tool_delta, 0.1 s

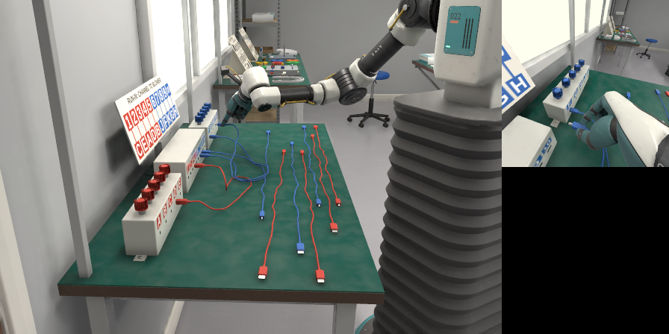R -95 393 1503, -52 85 4, 6 0 100, 1, tips 16 34 125, 16 56 126, 6 45 63, -10 43 56, -22 42 51. Base. Camera 507, 0 35 94, 100 1 0

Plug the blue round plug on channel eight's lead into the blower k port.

R500501501500500500499t501513496i502488496m500500500r500500500l500500500 B480465500
